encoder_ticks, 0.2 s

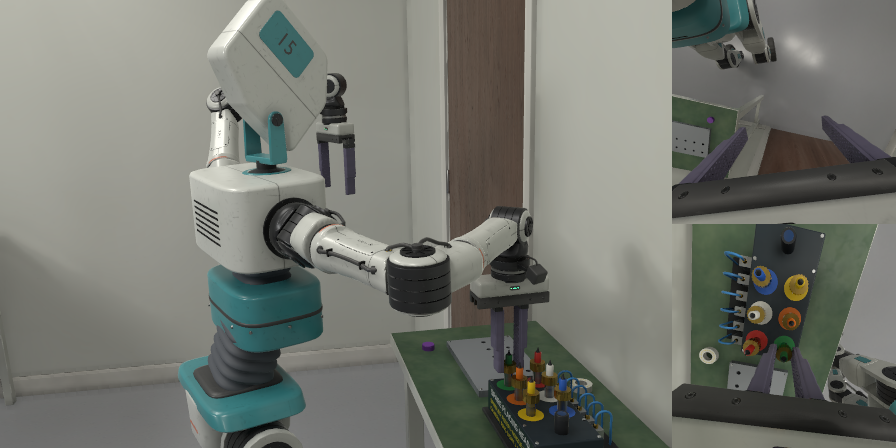R joints 45 89 -43 118 -89 92 137, 346 -423 111, 0 0 -100, -95 32 0, 26. L joints -21 133 50 107 134 -95 46, 360 255 343, 0 0 -100, 0 100 0, 128. Torso joints 386. Base. Camera -417 -1294 652, 43 87 -23, 89 -45 -5
2563,3060,1559,3392,1031,3098,3612,26,1807,3557,2616,3271,3571,967,2571,128,386,0,0,2048

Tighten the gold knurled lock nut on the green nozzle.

2558,3061,1565,3393,1031,3097,3903,41,1807,3557,2616,3271,3571,967,2571,128,386,0,0,2048
